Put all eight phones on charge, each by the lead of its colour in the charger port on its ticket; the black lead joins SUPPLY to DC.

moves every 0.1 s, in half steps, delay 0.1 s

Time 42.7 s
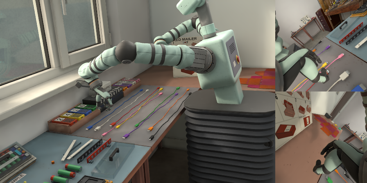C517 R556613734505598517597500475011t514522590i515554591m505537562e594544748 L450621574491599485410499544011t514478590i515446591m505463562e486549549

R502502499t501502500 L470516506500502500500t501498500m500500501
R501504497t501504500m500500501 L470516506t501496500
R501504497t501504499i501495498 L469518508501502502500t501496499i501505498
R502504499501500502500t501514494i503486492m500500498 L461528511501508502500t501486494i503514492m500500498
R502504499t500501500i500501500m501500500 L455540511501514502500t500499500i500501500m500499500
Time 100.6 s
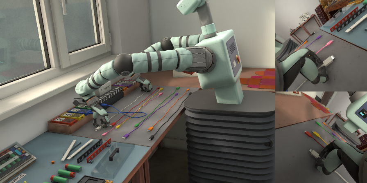C517 R502642699506599516591501458000t515529590i516545592m505536562e541571717 L445642574491598485409498541011t515477591i514444592m505463562e482564559

Rt503519488i504483486m500500498 Li500501501
Rt504525481i505477478m500500497
R504500499i503479480
Rt504523483i504479481m500500497 Li500502501
Rt503521486i504481484m500500497
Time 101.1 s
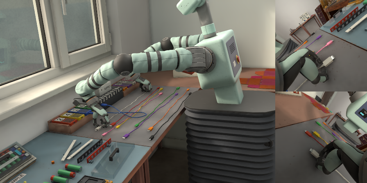C517 R502642699506599516591501458000t514532590i516543591m505537560e541571717 L445642574491598485409498541010t515476591i514444592m505463562e482563559

Rt503519488i504482486
Rt503517490i504484488m500500498 Li500502500
hold
Rt503518489i504483487
hold
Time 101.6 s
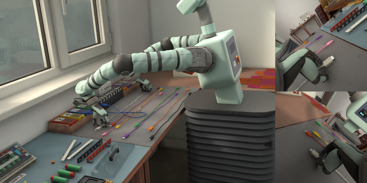C517 R502642699506599516591501458000t514532590i516543591m505537556e541571717 L445642574491598485409498541009t515476591i514445592m505463562e482564559

Rt503519488i504482486
hold
Rt504520487i505481485
hold
Rt504521486i505481484m500501499
Rt504522485i505480483
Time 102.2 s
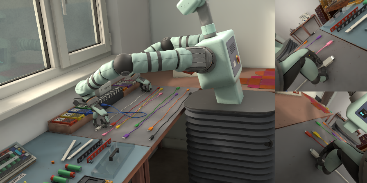C517 R502642699506599516591501458000t514531590i516543591m505537556e541571717 L445642574491598485409498541009t515476591i514445592m505463562e482564559

hold
Rt504523484i505480482
hold
Rt504523483i505479481m500500499
Rt505524482i506479480
hold
Rt505525481i506478479 Lt500499500i500501500
L502498499t500492497i501508497m500500499
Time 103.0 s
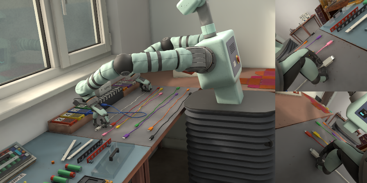C517 R502642699506599516591501458000t514532590i516543591m505538554e541571717 L445642574491598485409498541009t515476591i514445592m505463562e482564559

Rt505525480i506477478 L502496499t502482491i504517490m500500497
Lt504474483i506524482
Rt505526479i506477477m500500499 L502496499t503479486i504519486m500500497
Ri506476476 L502498499t502483490i503515491m500500497
Rt506527477i507476475 Lt502487493i503512494
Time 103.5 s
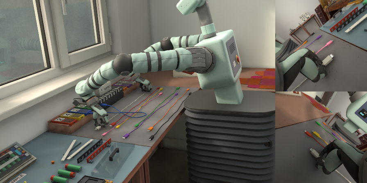C517 R502642699506599516591501458000t514532590i516543591m505538554e541571717 L445642574491598485409498542000t515468587i516453588m505463559e482563558

Lt501489494i502511494m500500497
Lt501492496i502509496
Rt506528476i507475474 Lt500497499i501505499m500500497
Lt500499500i500503500
Lt500499500i499502500m500500498
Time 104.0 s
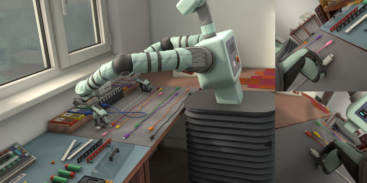C517 R502642699506599516591501458000t514532590i516543592m505538553e541571717 L445642574491598485409498542000t515466589i517454591m505463555e482563558

Lt500499500m500499500
L502500499t500499500i500501500m500500502
Lt501500500m500500503
Lm500500504
Lm500500503
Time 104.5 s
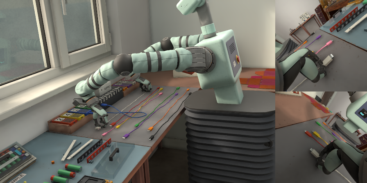C517 R502642699506599516591501458000t514532590i516543592m505538553e541571717 L445642574491598485409498542000t515467590i516454591m505463555e482564558

Lm500500503
Lt500498499i500503499
L502498499t500497499
hold
hold
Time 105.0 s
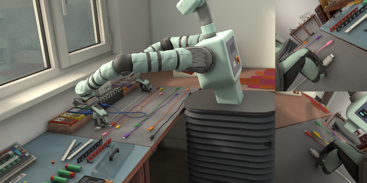C517 R502642699506599516591501458000t514532590i516543592m505538553e541571717 L445642574491598485409498542000t515467590i516454591m506463559e482564558

R504500499 Lt501496498i501504498
R504498499 L502496499t501495498i501505498
R504494499 L502492499i501505497
R503486497500498500500 L504484501500504500500t501494497i501506497
R503460495500488500500t505525479i506476476m500501499 L509458508500512500500t500493496i501507496m500500499
R502436493500478500500t505522483i506478481m500500498 L511436515500522500500t501493496
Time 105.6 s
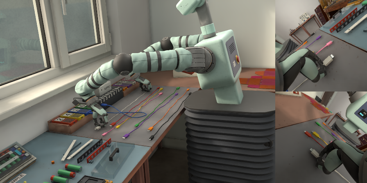C517 R502641698506599516591501459000t514533591i516543592m505538553e541570717 L445641574491598485410498543000t515467590i516454591m506463559e482562558

R506438498498470501500t504519487i505481485m500500498 L517440530500530500500
R509456508498466501500t503515490i504484488m500500498 L522456545500534500500t501491495i502508495
R511474515499464498500m500501500 L523474556499536498500
R513486521499464498500 L524488559501536497500t501490495i502510495
R514490523498464501500 L526494563501536497500
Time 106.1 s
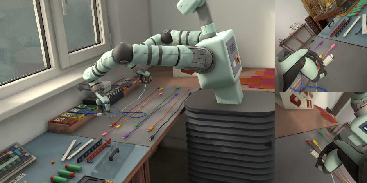C517 R503628699501599516599501486000t514532591i516543592m505538551e541558716 L449628583487598488425498566000t515467590i518454591m506463558e483552560

R516492522498464501500 L527494563501536497500t502489494i500511493m500500499
R518492521499464498500 L527494563501536497500t503488493i503512492
R517492524499464498500 L525496561501536497500
R514492523498464501500 L525496561502536499500t502487492i503513491
R514492523498464501500 L525494561502536499500
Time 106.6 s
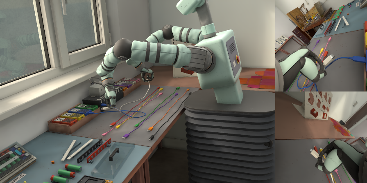C517 R506626705497599514598500521000t514532591i516543592m505539552e544552719 L455628601486599494453499588000t514467590i516455592m506463558e483549570

R516492522499464498500 L525494561499536498500t502485491i503514490
R516494522499464498500 L525494561499536498500
R514492523499464498500 L525496561501536497500
R514492523499464498500 L525496561502536499500t503484490i503516489m500500499
R516492522500464500500 L525496561500536500500
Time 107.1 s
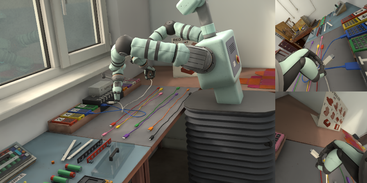C517 R509625712493599511584500554000t514532591i516543592m505539552e549546723 L461627618487599499486499599000t514466590i516455592m506463557e484547583

R515492520500464500500 L524494559499536498500t503483489i503517488
R514492523499464498500 L523494562501536497500t503482488i504517487
R514492523499464498500t503519488i504483486m500499501 L522498560501536497500i504518486m500500499
R509494520499466498500t503516490i504485488 L515506558499534498500t503481486i504518485
R504496518499472498500 L505512553500528500500
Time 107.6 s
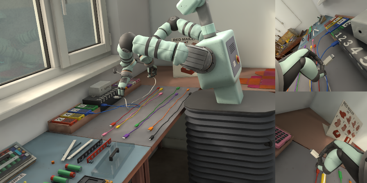C517 R513624718491599507560500580000t514532591i516543592m505538552e555540728 L468627636489599503521499598000t514466591i516455592m506463556e488546596

R498500513500484500500 L491518537500516500500t504480485i505519484
R494502506 L482522517
R494500502 L485516505t504479484i505520483
R497498499 L494506500503500501500
hold
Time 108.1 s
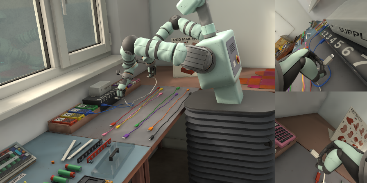C517 R512625722490599505549500587000t514532591i516543592m505538552e557539729 L466632645490599503534500594000t514466590i516455592m506463556e490551604

Lt505478483i506521482m500499499
hold
Lt505477482i506522480
R500498500500498500500
Lt505476481i506523479m500500499
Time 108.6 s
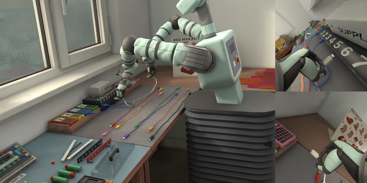C517 R512625722490599506549500587000t514532591i516543592m505538552e557539729 L465632645490599504534500594000t514466591i516455593m506462555e489551603

L501498497
R503496497 Lt505475480i506524478
Lt506475479i507524477
hold
Lt506474477i507525475
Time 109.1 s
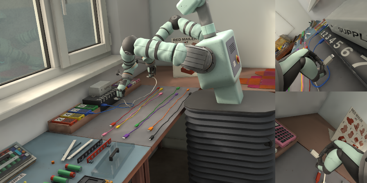C517 R512625722490599505548500587000t514532591i516543592m505538552e557539729 L465632645490599504534500594000t514466591i515454593m506462554e489551603

hold
hold
Lt506473475i507526473m500500499
hold
Lt507473474i508527472
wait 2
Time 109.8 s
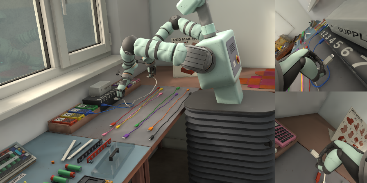C517 R512625722490599505549500587000t514532591i516543592m505538552e557539729 L465632645490599504534500594000t514465591i515454593m506462553e489551603

hold
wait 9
L494496500500512500500
L489496504500520500500
L491496503500514500500
L492496503
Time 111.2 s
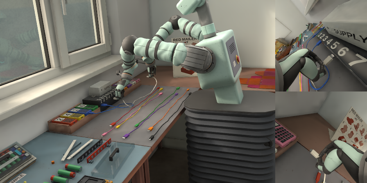C517 R512625722490599505548500587000t514532591i516543592m505538552e557539729 L464632646490599505542500591000t514465591i515454593m506462553e489550603

L492496503
L494496502
hold
hold
hold
hold
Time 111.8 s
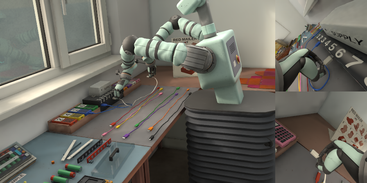C517 R512625721490599505548500587000t514532591i516543592m505538552e557539729 L462632646490599505543500590000t514465591i515454593m506462553e490551603

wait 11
L496498499
L492498501
L489496504
L485496505
L482498504
